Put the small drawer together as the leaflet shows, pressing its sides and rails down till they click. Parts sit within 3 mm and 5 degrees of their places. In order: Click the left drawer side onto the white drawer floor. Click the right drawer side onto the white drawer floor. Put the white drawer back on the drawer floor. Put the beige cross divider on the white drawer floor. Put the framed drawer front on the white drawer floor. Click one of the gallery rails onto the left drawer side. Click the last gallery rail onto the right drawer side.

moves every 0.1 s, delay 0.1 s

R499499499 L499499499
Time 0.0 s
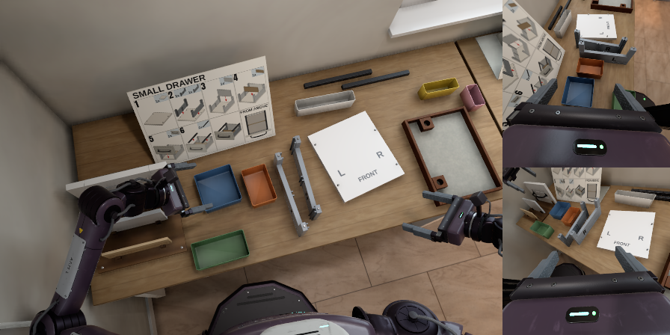C570 R607750310431561540562521575110e638668212 L468756329567566534539508408110e397730239

B498495504
B494483513
R502500498 L502499498 B489469523
B487461529
B487461529
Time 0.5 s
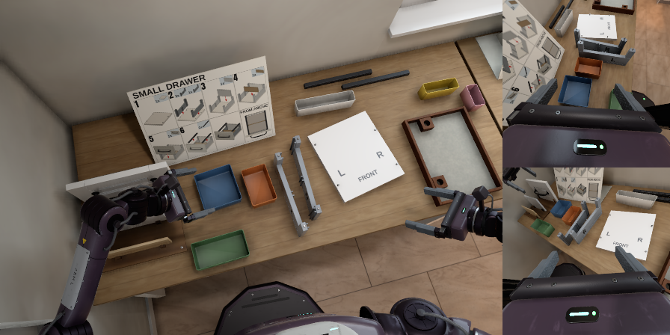C570 R612749313429561536558521579110e650668217 L473756323565566538545507411110e407730229

B489469522
B494484512
hold
hold
hold
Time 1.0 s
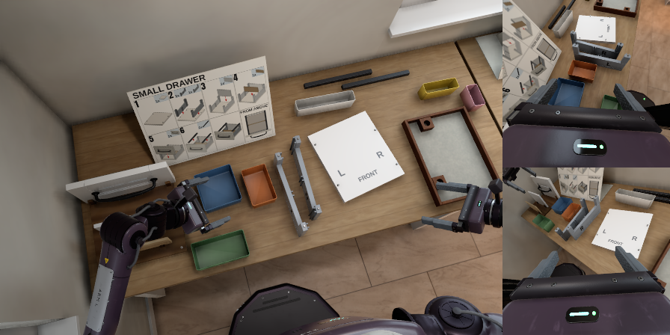C570 R615749316428561532554521581110e658668221 L476757320563566541549507413110e415730222

hold
hold
hold
hold
hold
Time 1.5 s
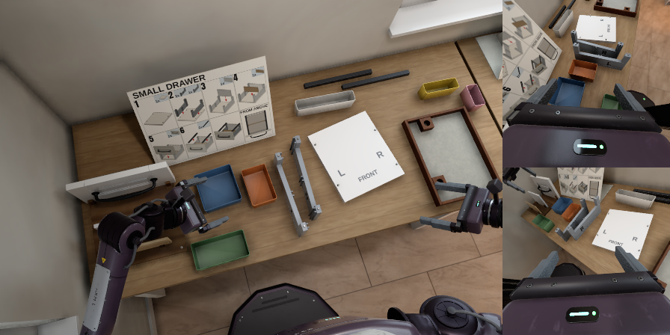C570 R617750315427560533554521581110e658668221 L478756319563566541549508413110e415730223

hold
R495501500499501498460 L499498494501500498500
R491504503498502497460 L500494489502499497500
R483508506497503494460 L500490480503498494500
R476512509496504491500 L500487473504498491500
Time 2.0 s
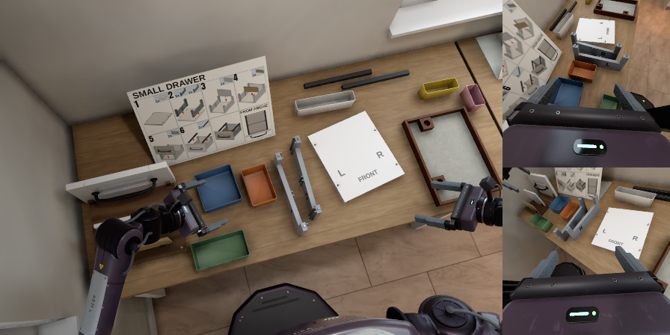C570 R611753318433567533558520579089e659668224 L478753313566560544551507414110e414729215

R474511510496505490460 L499487471504498491500
R476510509496505491460 L501487473504499492500e501492461
R479510509496504491464 L502487474504499492500e510508465
R477512511496505491500 L501486472504498490500e519520463
R471515513495506489500 L500483466504498488500e529528458
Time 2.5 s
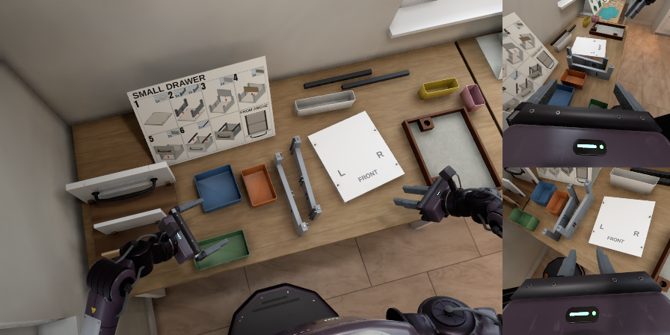C570 R599759324447579532567516572031e662673236 L478746300573547550554505416110e417729192

R466516514495507487500 L500482462505498488500
R465516514496508487500 L499485465504498489500
R465516514496509488500 L499487471503499491500
R464516514496509489500 L500490480503500493500
R460517514497509490500e467558567 L501494487502500495500
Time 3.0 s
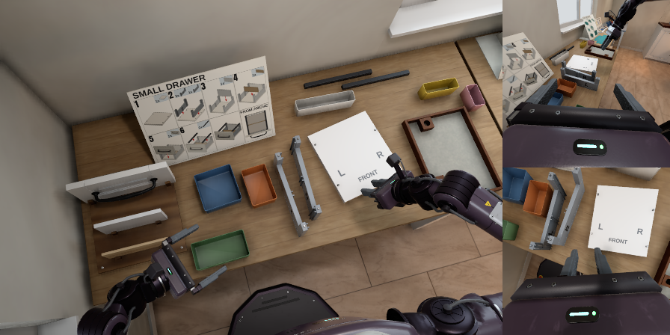C570 R580768332471591530580506560031e660701268 L477738284578529556558501418110e435740174

R457518513498509492500e458543562 L501497492
R455518511498508493500e454525557 L500498496
R454519509499508495500e453511550
R454518509500509497500e453502543
R455519507499509499500e454495537
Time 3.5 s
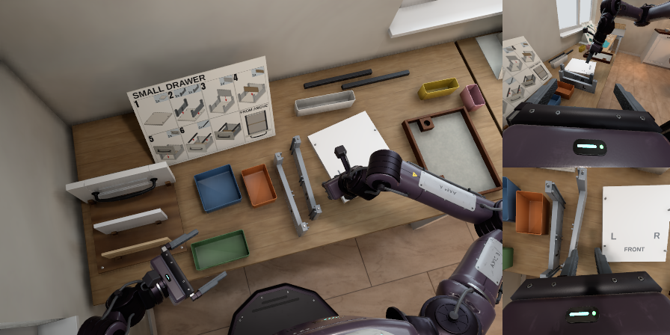C570 R552780339486594531590498544031e635714297 L477738282579527556558500418110e437741172

R455519507500509501500e454492531
R456518507500509501500e453490527
R458518506500508501500e453491522
R468520505501506501500e464499513
R480523503500503501500
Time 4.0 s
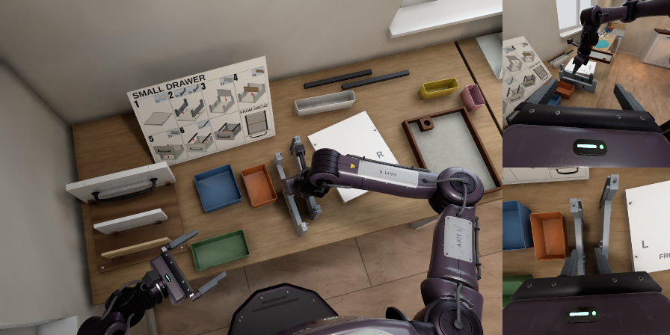C570 R532790343490594533595499531031e611710311 L477738282579527556558500418110e437741172

R491520500500501501500
R499514499 L502499499
R501507499
R501503499
hold
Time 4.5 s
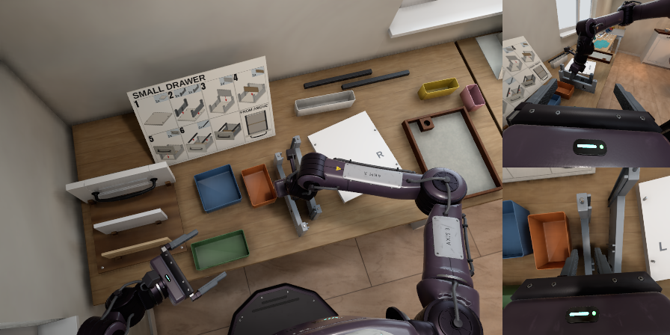C570 R529797343490594533595500530031e608713311 L477738282579527556558500418110e437741172

R501500499
hold
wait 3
R502499499 L503499498
hold
R502499499
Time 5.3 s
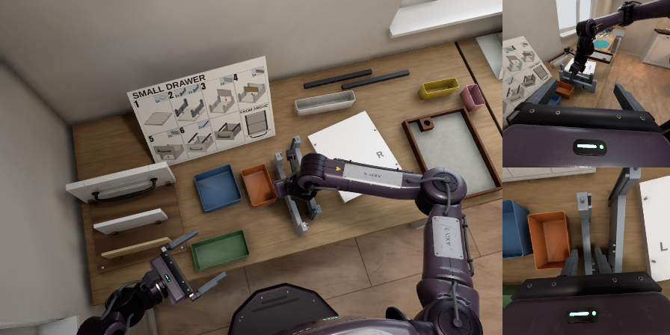C570 R529797343490594533595500531031e608713311 L477738282579527556558500418110e437741172

hold
hold
R501503499500501500500
R502509500
R502515500
R501518499500500501500
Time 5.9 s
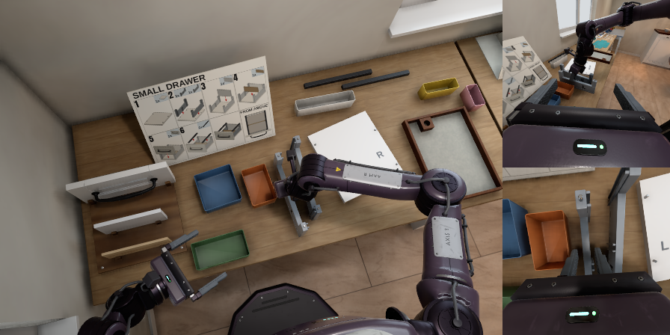C570 R530800343490594533596500530031e608715310 L477738282579527556558500418110e437741172

R501519499
R501519499
R501515499
R501510499
R501505499
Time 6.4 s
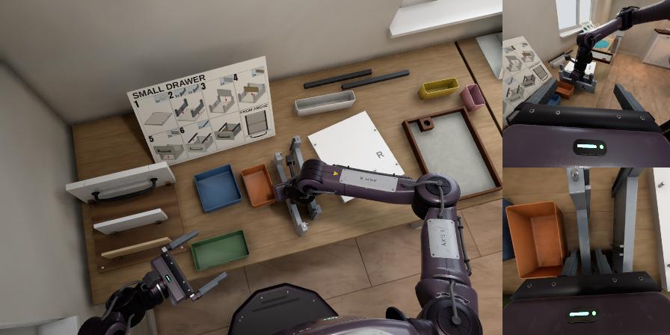C570 R530810343490594532596500530031e607719309 L477738282579527556558500418110e437741172

hold
hold
R501499500500500500469
hold
hold
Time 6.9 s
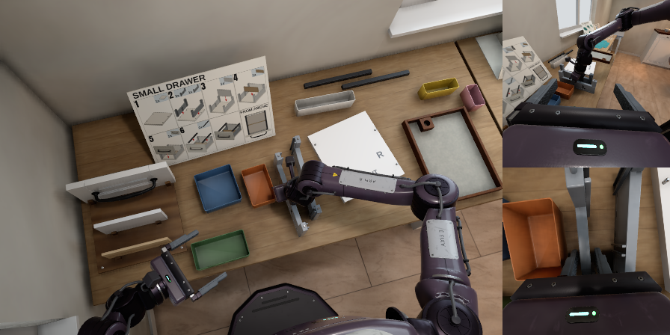C570 R530811343490594532596500530031e607719309 L478738282579527556558500418110e437741172

hold
hold
hold
R501498499
R501493499
R501487500
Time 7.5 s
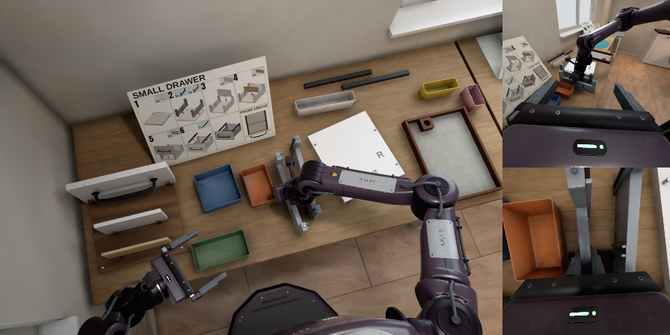C570 R530810343490594532595500530016e607719309 L477738282579527556558500418110e437741172

R501478500
R501472498
R501475498
R501483499
R501492500
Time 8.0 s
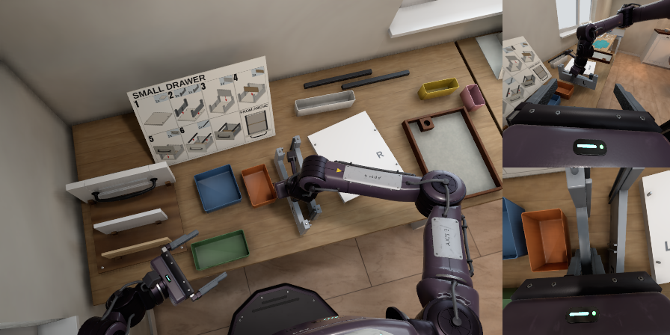C570 R530799343490594533595500530016e609715310 L478738282579527556558500418110e437741172

hold
hold
hold
R501493498
R501486498
